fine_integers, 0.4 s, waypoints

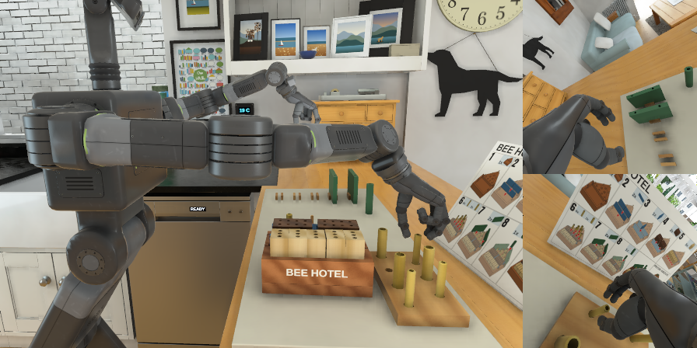R 679 -80 107, 0 1 -100, 100 0 0, 30, tips 15 25 125, 23 70 126, 6 69 125, -10 40 66, -21 39 60. L 470 498 265, 1 0 -100, -94 -34 0, 44, tips 15 -17 125, 24 -76 126, 6 -76 125, -10 -40 67, -21 -39 60. Base. Camera 408 -805 404, -8 97 -23, 100 7 -2
67887,-8017,10659,-22188,-22158,-60,2981,1504,2458,12485,2307,6954,12612,593,6923,12548,-983,4033,6625,-2102,3880,5962,46979,49821,26492,-25670,18076,-78,4415,1549,-1698,12483,2356,-7585,12583,600,-7640,12548,-987,-4009,6654,-2096,-3930,5980,0,0,0

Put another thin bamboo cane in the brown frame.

67933,-7950,9431,-22209,-22193,-140,3072,1522,2463,12487,2311,6957,12611,596,6927,12544,-917,4040,6608,-2152,3879,5957,46996,49822,26491,-25669,18077,-80,4453,1536,-1710,12484,2302,-7638,12597,617,-7655,12554,-991,-4013,6666,-2108,-3881,6005,-1,7,6
